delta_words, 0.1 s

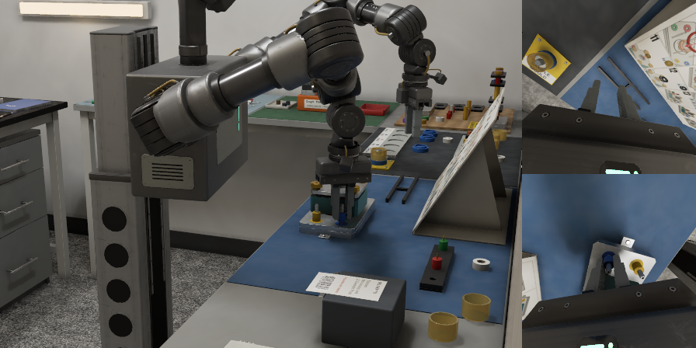R 173 517 1500, 0 100 1, -99 0 -17, 16. L 399 426 1899, 0 100 0, 24 0 -97, 32. Base. Camera 566, 0 28 96, 100 0 0

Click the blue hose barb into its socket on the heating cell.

R down 4 near 1 tipaway 0 close 7 L right 0 tipaway 0 B500500500
